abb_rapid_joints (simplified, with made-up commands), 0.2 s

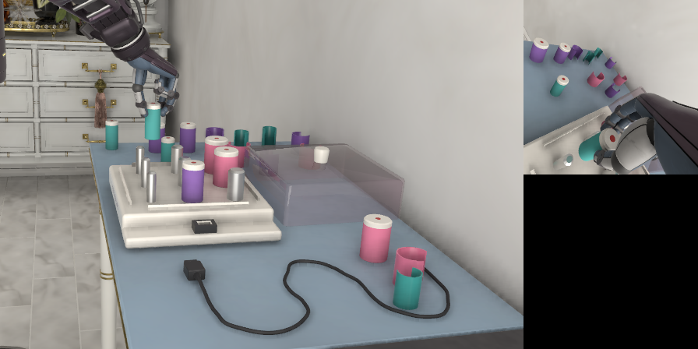R joints 116 49 -119 134 65 -47 56, 416 -68 156, 1 0 -100, 76 65 1, 20, tips 12 21 104, 21 53 105, 5 53 105, -8 35 48, -18 34 44. Torso joints 591. Base. Camera 579 -1242 418, 3 95 -30, 100 -1 7
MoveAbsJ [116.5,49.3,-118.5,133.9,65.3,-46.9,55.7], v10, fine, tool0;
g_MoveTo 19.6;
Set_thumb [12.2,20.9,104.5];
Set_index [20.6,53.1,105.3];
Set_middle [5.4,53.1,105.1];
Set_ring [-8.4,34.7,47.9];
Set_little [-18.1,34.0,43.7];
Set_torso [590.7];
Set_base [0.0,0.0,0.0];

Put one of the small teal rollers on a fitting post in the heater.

MoveAbsJ [120.1,59.4,-122.0,133.7,72.4,-45.2,41.7], v300, fine, tool0;
g_MoveTo 4.9;
Set_thumb [14.3,39.3,99.3];
Set_index [18.6,43.7,102.2];
Set_middle [4.8,45.5,102.3];
Set_ring [-8.4,34.8,47.6];
Set_little [-17.6,33.5,44.1];
